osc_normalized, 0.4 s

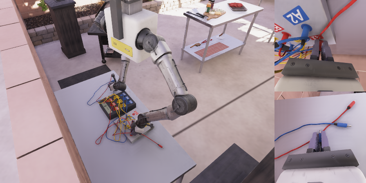R 45 -272 22, 3 -89 -45, -100 -3 0, 11. L 269 277 57, 35 -31 -89, 66 75 0, 11. Base. Camera 768 846 1163, -50 -53 -68, -71 70 -2

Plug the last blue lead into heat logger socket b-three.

[0.000, 0.000, 0.000, 0.000, 0.000, 0.000, 1.00, 0.006, -0.004, -0.001, 0.000, 0.000, 0.000, 1.00, 0.000, 0.000, 0.000]
